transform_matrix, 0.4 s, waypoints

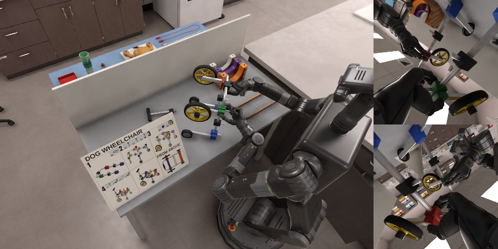R 544 -157 245, 80 46 39, -50 87 0, 39, tips 15 20 124, 24 74 125, 7 74 125, -10 41 56, -22 42 51. L 443 19 247, 79 46 39, -50 87 -1, 39, tips 15 -20 124, 24 -73 125, 6 -73 125, -10 -41 57, -22 -41 52. Base. Camera 105 745 1179, 36 -47 -81, -76 -65 3
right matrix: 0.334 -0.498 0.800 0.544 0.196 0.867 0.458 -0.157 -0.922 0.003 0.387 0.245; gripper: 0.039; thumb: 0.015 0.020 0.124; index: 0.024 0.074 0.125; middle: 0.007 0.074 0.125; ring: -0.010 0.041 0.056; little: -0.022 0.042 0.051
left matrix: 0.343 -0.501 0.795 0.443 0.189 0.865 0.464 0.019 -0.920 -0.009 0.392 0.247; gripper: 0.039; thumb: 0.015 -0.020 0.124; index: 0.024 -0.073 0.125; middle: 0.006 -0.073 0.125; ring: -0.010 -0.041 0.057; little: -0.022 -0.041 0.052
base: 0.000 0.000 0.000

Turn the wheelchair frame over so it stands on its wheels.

right matrix: 0.204 -0.484 0.851 0.558 0.114 0.875 0.470 -0.152 -0.972 0.001 0.234 0.267; gripper: 0.024; thumb: 0.020 0.062 0.107; index: 0.022 0.051 0.119; middle: 0.005 0.052 0.117; ring: -0.011 0.042 0.056; little: -0.021 0.041 0.052
left matrix: 0.209 -0.483 0.851 0.461 0.113 0.876 0.469 0.025 -0.971 -0.002 0.238 0.269; gripper: 0.024; thumb: 0.020 -0.062 0.107; index: 0.022 -0.051 0.119; middle: 0.005 -0.053 0.117; ring: -0.010 -0.042 0.056; little: -0.021 -0.041 0.052
